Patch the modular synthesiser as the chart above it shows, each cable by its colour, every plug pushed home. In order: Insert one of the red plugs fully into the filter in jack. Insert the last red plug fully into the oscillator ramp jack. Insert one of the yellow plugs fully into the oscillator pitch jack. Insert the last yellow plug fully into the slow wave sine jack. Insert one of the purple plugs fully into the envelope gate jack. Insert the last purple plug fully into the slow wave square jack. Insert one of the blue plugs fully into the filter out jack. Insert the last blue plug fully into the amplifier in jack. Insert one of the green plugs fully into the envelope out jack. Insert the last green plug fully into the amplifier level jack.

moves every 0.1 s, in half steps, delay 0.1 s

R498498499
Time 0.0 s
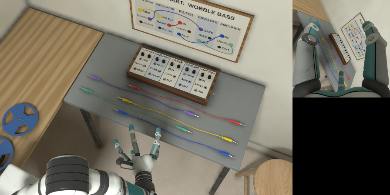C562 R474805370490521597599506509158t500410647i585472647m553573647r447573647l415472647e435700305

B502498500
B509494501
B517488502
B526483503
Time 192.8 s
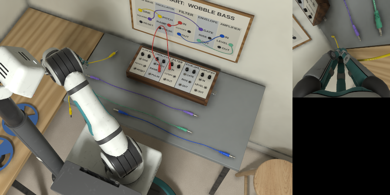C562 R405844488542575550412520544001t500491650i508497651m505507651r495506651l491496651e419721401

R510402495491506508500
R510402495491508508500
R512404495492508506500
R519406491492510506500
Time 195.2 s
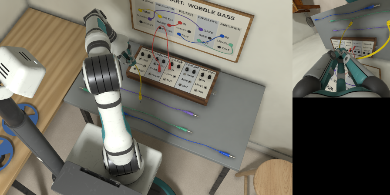C562 R469794453547587484505515599001t500491650i508497651m505507651r495506651l491496651e455691373

R583506458497510495500
R578508461497508495500
R572506463499506496500
R557504469499504496500
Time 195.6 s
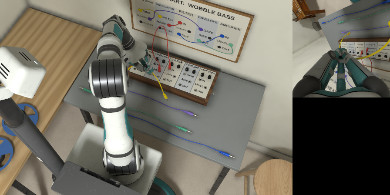C562 R487796444549585479513517598001t500491650i508497651m505507651r495506651l491496651e460690369

R545502476499504496500
R532502482
R525500487499502498500
R515500490
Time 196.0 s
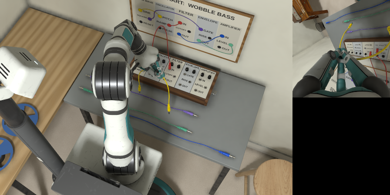C562 R497797439550584477517517597001t500491650i508497651m505507651r495506651l491496651e462689367

R508500494
hold
hold
hold
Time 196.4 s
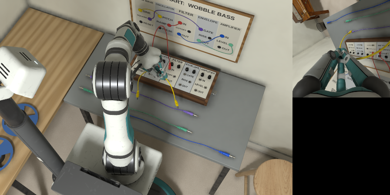C562 R499797438550583476517518597001t500491650i508497651m505507651r495506651l491496651e462689367

hold
hold
hold
hold
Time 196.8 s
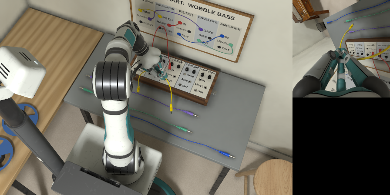C562 R499797438551583476517518597001t500491650i508497651m505507651r495506651l491496651e462689367

hold
hold
hold
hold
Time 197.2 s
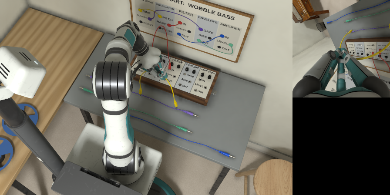C562 R499797438551583476517518597001t500491650i508497651m505507651r495506651l491496651e462689367

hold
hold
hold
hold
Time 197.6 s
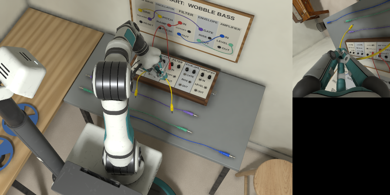C562 R499797438551583476517518597001t500491650i508497651m505507651r495506651l491496651e462689367

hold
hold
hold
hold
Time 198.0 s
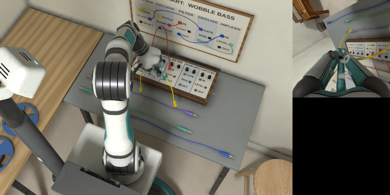C562 R499797438551583476517518597001t500491650i508497651m505507651r495506651l491496651e462689367

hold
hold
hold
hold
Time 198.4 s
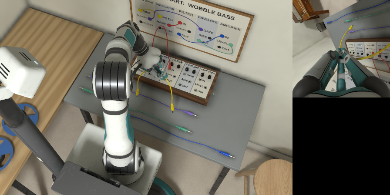C562 R499797438551583476517518597001t500491650i508497651m505507651r495506651l491496651e462689367

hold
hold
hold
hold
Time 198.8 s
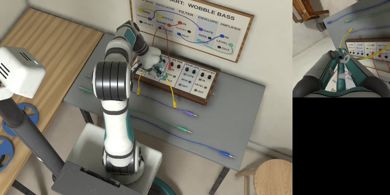C562 R499797438551583476517518597001t500491650i508497651m505507651r495506651l491496651e462689367

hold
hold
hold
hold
